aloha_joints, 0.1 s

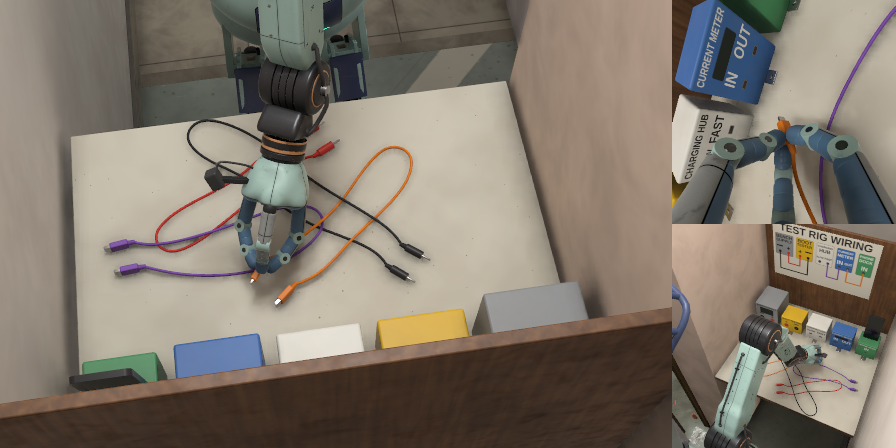R joints 6 26 124 -151 27 -19, 542 -115 61, 67 -30 -68, -66 19 -73, 4, tips 0 -7 146, 11 5 146, -10 5 147. Torso joints 266. Base. Camera 1126 -98 1328, -44 6 -90, 16 99 -1
[0.101, 0.449, 2.168, -2.635, 0.465, -0.327, 0.03, 0.000, -0.007, 0.146, 0.011, 0.005, 0.146, -0.010, 0.005, 0.147, 0.266, 0.000, 0.000, 0.000]

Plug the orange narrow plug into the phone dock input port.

[0.139, 0.413, 2.100, -2.394, 0.253, -0.693, 0.00, 0.000, -0.002, 0.143, 0.002, 0.001, 0.142, -0.001, 0.001, 0.142, 0.266, 0.000, 0.000, 0.000]
